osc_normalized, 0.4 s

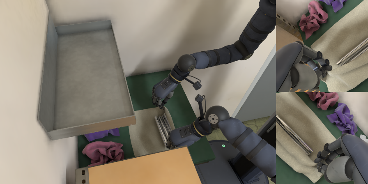R 450 -223 57, 0 0 -100, 98 20 0, 0, tips 15 48 121, 23 55 125, 3 55 125, -12 52 121, -28 54 109. L 470 -22 64, -1 1 -100, -99 14 1, 0, tips 17 -54 119, 29 -54 125, 5 -52 124, -12 -50 122, -28 -52 109. Camera 713 286 818, -18 -62 -76, -96 28 -1

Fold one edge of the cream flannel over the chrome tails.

[0.066, -0.014, -0.003, 0.000, 0.000, 0.000, 1.00, 0.000, 0.000, 0.000, 0.000, 0.000, 0.000, 0.000, 0.000, 0.000, 0.000, 0.000, 0.000, 0.000, 0.000, 0.000, 0.072, -0.008, -0.010, -0.004, -0.011, 0.013, 1.00, 0.000, 0.000, 0.000, 0.000, 0.000, 0.000, 0.000, 0.000, 0.000, 0.000, 0.000, 0.000, 0.000, 0.000, 0.000]
